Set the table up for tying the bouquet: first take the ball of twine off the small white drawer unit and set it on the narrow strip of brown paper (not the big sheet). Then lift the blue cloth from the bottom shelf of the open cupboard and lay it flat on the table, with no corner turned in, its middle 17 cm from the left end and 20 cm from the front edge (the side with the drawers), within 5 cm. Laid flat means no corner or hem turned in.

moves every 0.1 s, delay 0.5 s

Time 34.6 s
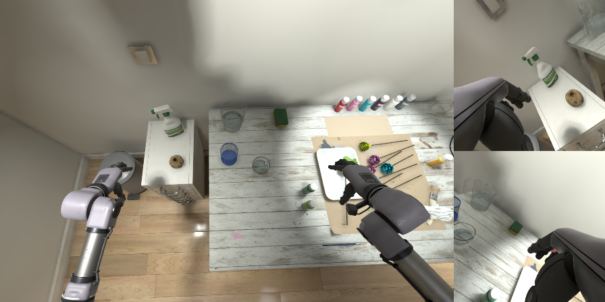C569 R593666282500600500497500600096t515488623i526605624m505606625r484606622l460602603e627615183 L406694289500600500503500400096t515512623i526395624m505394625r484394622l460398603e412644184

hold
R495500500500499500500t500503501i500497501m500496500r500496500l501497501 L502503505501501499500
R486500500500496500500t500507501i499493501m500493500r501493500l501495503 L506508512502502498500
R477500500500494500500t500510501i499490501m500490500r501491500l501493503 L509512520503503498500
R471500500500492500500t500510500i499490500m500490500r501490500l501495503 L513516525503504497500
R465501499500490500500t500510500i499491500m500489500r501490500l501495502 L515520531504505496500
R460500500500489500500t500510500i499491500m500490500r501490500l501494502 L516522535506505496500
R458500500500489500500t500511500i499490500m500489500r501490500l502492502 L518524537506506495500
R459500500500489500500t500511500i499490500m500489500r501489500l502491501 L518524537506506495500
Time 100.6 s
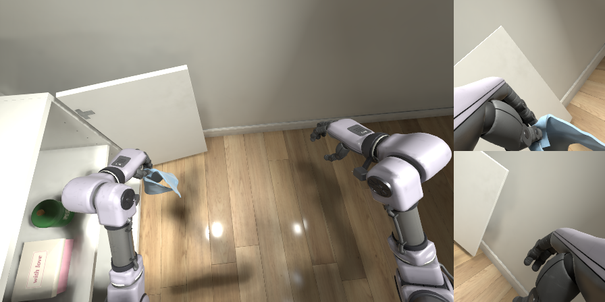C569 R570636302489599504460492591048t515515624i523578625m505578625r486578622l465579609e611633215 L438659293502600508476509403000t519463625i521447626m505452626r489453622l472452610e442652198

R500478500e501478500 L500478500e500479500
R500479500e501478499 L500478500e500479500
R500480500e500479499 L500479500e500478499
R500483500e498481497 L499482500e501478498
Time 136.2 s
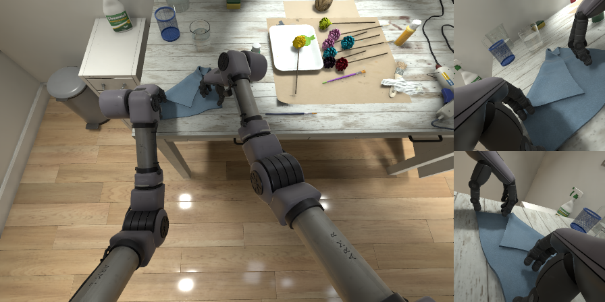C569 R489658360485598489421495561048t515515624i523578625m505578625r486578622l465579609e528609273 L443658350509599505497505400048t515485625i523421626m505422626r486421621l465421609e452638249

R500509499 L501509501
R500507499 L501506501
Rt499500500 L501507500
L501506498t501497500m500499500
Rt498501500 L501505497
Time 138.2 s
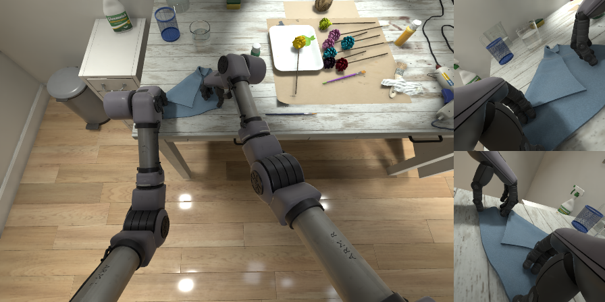C569 R489661360486598489421495561035t515519624i522569625m505570625r487570622l467570609e528610273 L444661351509599505497505400036t514482624i522431626m505430625r487430621l467430609e452638249

R499503497t500505500i499495500m500495500r501494500l501495500 L502504498500500500500t500494500i499507500m500505500r500504500l501505500
R498504497t500506500i499495500m500495500r501494500l501495500 L502504498t500494500i499507499m500505500r500504500l501505500
Rt500506500i499494500m500495500r501494500l501495500 L502504499t500493500i499508499m500505500r500505500l501505500
Rt500506500i499494500m500495500r501494499l501495500 L502504499t501493500i499507499m500505500r500505500l501505500
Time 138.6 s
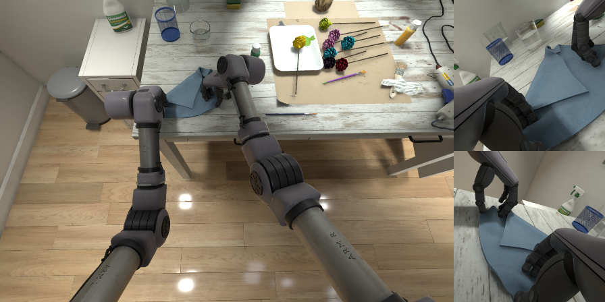C569 R488661360486598490421495561025t515524624i522563625m505565625r488564622l468564609e528610273 L444661351509599505497505400025t515478625i522439626m505436625r488435621l468436609e453638249

R499504498t500506500i499494500m500495500r501494499l501495500 L502504498t501493500i499506499m500505500r500505500l501505500
Rt500506500i499494499m500495500r501494500l501495500 Lt500493500m500505500r500505500l501505500
Rt500507499i499493498m500495500r500495500l501495500 Lt500496499m500505500r500505500l501505500
Rt500508499m500495500r500495500l501496500 L501505498i500501500m500506500r500505500l501504500
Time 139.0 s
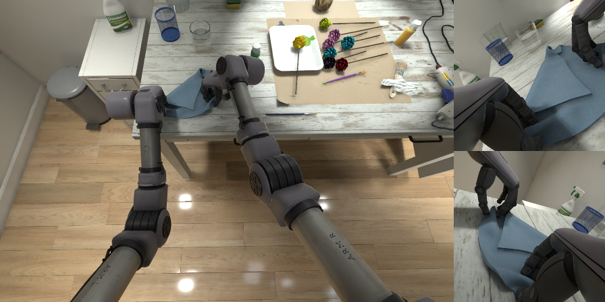C569 R487661360486598490421495561013t515530625i521557626m505559625r488557622l470557609e528610273 L445661351509599505498505400012t514472625i521447626m505442625r488440621l470443609e453638249

Rt500503499m500495500 Lt501497499m500506500r500505500
Rt500504499i500497499m500499500 Lt502487497i500505498m500502498r500505500
Rt501518494i499490496m500496497 Lt503474491i499513494m500504496
Rt503531488i499483493m500493496 Lt505462484i498519491m500507495
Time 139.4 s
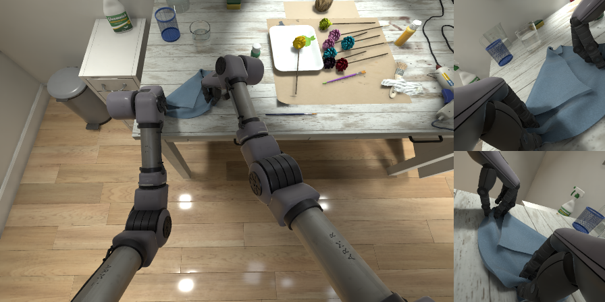C569 R487661360485598490421494561004t515534625i521552626m505553625r489550622l471551610e528609273 L445661351509599505498505400005t514469626i521451625m505447626r489447622l471449610e453638249

Rt505540480i498477489m500490494 Lt505461481i498521490m500509495
Ri498477489
Rm500489495 Lt505462481i498522489m500510495
hold
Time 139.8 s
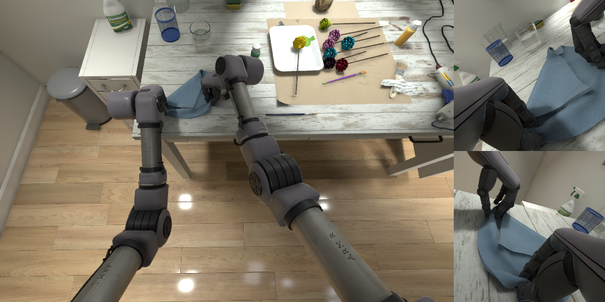C569 R487661360485598490421494561002t515535625i521552626m505551625r489548622l472549609e528609273 L445661351509599505497506400002t515467625i521450625m505449625r489453622l472452609e454638249

R501501497499500501500 L500501497500500499500
R502497497498500502500 L500497497501500498500m500511495
R502491498498500503500 L500491498501500497500
R501485500498500504500 L500485499502501496500
R500482502498499506500 L499481501503501495500t506462481
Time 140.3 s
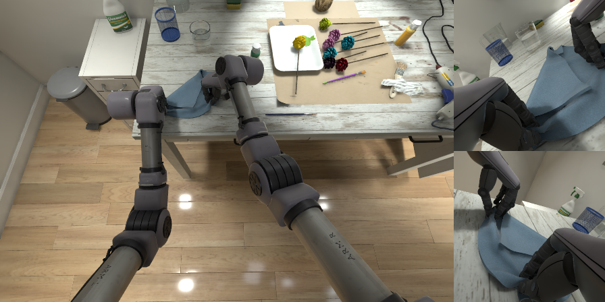C569 R487661360485598490421494561000t515537625i521552626m505551625r489547622l472549609e528609273 L445661351509599505498506400001t514465625i521450625m505449625r489453622l472452609e454638249

R501482501498499506500 L498482500503500495500
R501485500498500505500 L499485500503500496500
R500489500498500503500 L500489499502500497500
R500494500 L500495500
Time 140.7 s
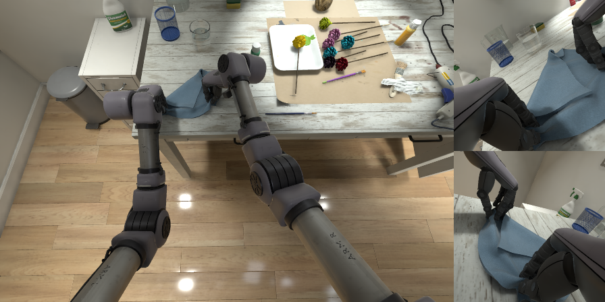C569 R487657359481597488421493561000t515537625i521552626m505551626r489547622l472549609e529610273 L446657351513599507497508400000t514465625i521450625m505449626r489453622l472452609e452638249

hold
L500500500
hold
hold
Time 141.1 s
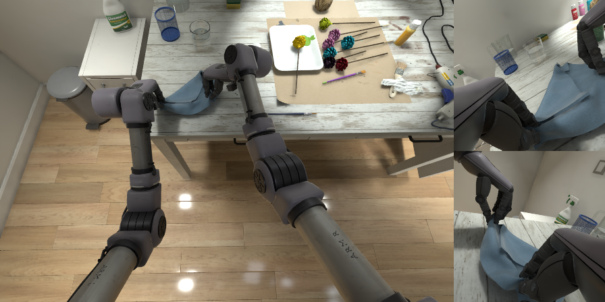C569 R487651359475596485421489561000t515537625i521552626m505551626r489547622l472549609e530609274 L446651351519598511498512401000t514465625i521450625m505449626r489453622l472452609e450639249

hold
hold
hold
hold
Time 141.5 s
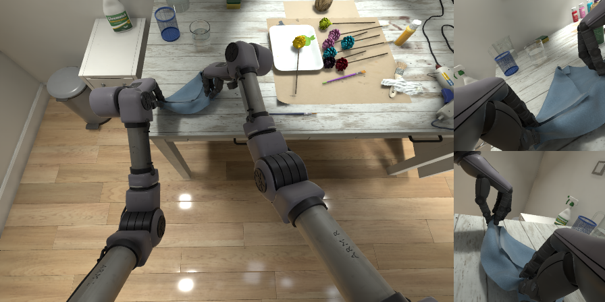C569 R487650359474595485421489560000t515537625i521552626m505551626r489547622l472549609e531609274 L445650351519598511498512401000t514465625i521450625m505449626r489453622l472452609e449638249

hold
hold
hold
hold
hold
hold
hold
hold
hold
hold
hold
hold
Lm500511494
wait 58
R503494498500500501500 L502495498501502499500
R506488495501501502500 L504489496502503499500
R508482491502502503500 L507482493503504498500
R510479488502502504500 L510478492504506497500
R513473485502503505500 L511472490505507497500
R516467483503503506500m500489494 L513467489505508497500
R518463481503504506500 L515463487506509496500
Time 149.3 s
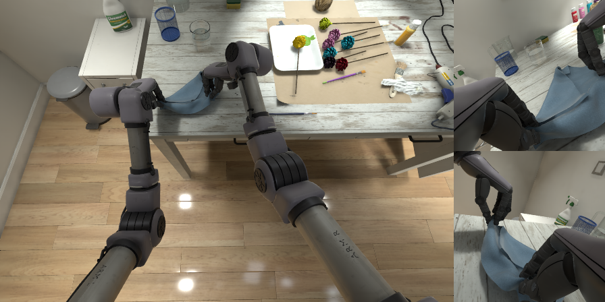C569 R488649359474595485421488561000t514537625i521551626m505551626r489547622l472549609e531611273 L446649350520597512496513401000t514465625i521450625m505449626r489453622l472452609e449639249

R519462480503504507500 L516461486506510495500t505462481
R519460480503504507500 L516459485507511495500
R518461480503503507500 L516460485507511495500
R517463481503503506500 L515463487506510495500
